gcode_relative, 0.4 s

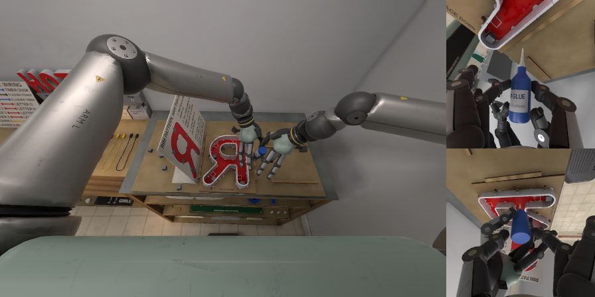R 465 -159 228, 22 45 -86, -97 13 -19, 39, tips 0 -29 145, 23 103 129, 0 27 147, -23 99 133. L 474 -148 187, -39 -38 -84, 70 -71 0, 27, tips 0 24 144, 23 -78 145, 0 -21 146, -23 -78 145. Base. Head 0 55. Camera 128 -3 729, 57 0 -82, 0 -100 0

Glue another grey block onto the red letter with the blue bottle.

T1 G91 G1 X0.0 Y0.0 Z0.0 A0.0 B0.0 C0.0 S16.1
T1 M100 (thumb) 0.0 2.9 0.1
T1 M100 (middle) 0.0 -5.4 -0.9
T2 G91 G1 X0.0 Y0.0 Z0.0 A0.0 B0.0 C0.0 S12.2
